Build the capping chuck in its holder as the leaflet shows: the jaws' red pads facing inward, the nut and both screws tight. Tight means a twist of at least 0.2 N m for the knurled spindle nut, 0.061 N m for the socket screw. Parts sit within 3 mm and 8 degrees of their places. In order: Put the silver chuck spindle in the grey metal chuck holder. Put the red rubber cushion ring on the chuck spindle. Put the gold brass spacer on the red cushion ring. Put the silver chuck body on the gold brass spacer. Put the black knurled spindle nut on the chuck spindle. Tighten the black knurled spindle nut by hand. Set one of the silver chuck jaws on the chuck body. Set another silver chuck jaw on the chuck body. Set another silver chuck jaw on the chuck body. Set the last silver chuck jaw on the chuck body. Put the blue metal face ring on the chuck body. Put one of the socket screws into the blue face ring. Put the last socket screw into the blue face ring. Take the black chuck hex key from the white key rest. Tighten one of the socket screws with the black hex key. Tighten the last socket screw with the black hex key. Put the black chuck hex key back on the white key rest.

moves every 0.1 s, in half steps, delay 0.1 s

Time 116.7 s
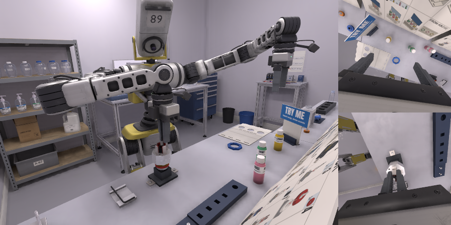C516 R490567387500600500558500419011e421523368 L600533419500600500433500426110e596498488

R500512500
R500510500
R500510500
R500508500
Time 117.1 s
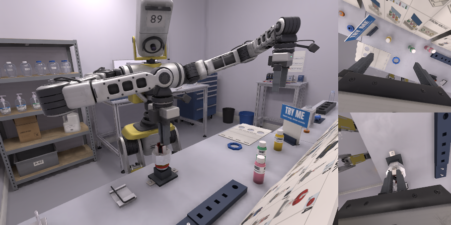C516 R490570387500600500558500419011e420524369 L600533419500600500433500426110e596498488

R500506500
R500504500
hold
hold
R500502500500500500510 L492514504500502500470
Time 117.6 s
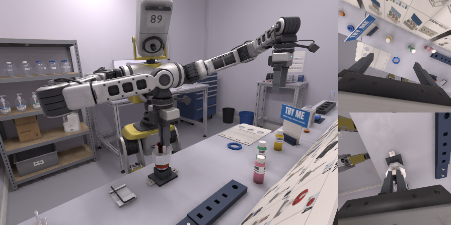C516 R490570387500600500558500419011e420524369 L600533419500600500433500426110e596498488

R500500500500500500508 L482530509500504500500
R500494500 L469554515500506500500
R498482498 L459572519500508500500
R488468494 L453582520500508500500
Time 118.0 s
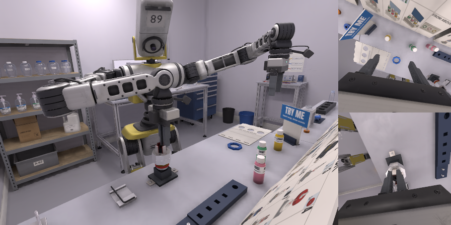C516 R490570387500600500558500419013e420524369 L595541422500600500431500428080e597502493

R472462485 L451584522500508502500
R449472472 L451584522500510502500
R429486462 L451584520500510500500e504522514
R415496455e409494525 L449584520500508500500e504520512
